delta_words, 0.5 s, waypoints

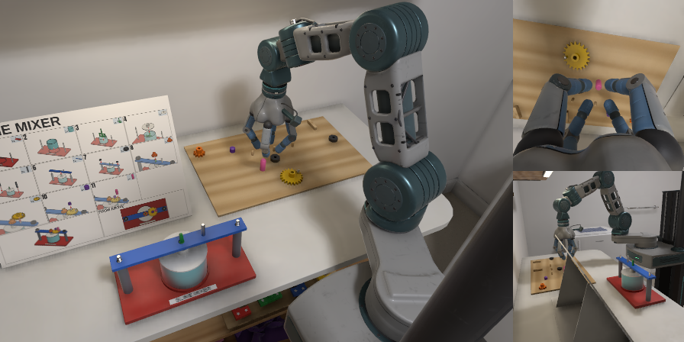R 72 630 813, 0 100 -1, -98 0 22, 37, tips 0 -28 158, 28 0 157, 0 28 157, -28 0 157. Base. Camera 736, 4 66 75, 100 -6 0

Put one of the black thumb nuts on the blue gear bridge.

R right 28 down 56 away 53 tipaway 1 ccw 15 close 1t500501500i500500500m500500500r500500500 B500500500
